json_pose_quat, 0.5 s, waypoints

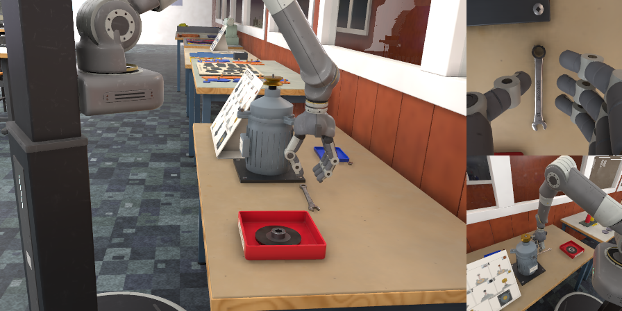R 560 -184 67, 4 6 -100, 82 -57 0, 30, tips 0 -28 176, 30 25 178, 0 26 178, -30 26 178. Base. Camera -317 -1035 488, 55 77 -31, 82 -57 4
{"arm": {"position": [0.560, -0.184, 0.067], "rotation": [0.015, -0.885, -0.464, -0.030], "gripper": 0.030, "thumb": [0.000, -0.028, 0.176], "index": [0.030, 0.025, 0.178], "middle": [0.000, 0.026, 0.178], "ring": [-0.030, 0.026, 0.178]}, "base": [0.000, 0.000, 0.000]}

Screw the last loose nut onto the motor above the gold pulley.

{"arm": {"position": [0.560, -0.184, 0.066], "rotation": [0.016, -0.885, -0.464, -0.030], "gripper": 0.092, "thumb": [0.000, -0.069, 0.182], "index": [0.030, 0.082, 0.179], "middle": [0.000, 0.064, 0.183], "ring": [-0.030, 0.089, 0.176]}}
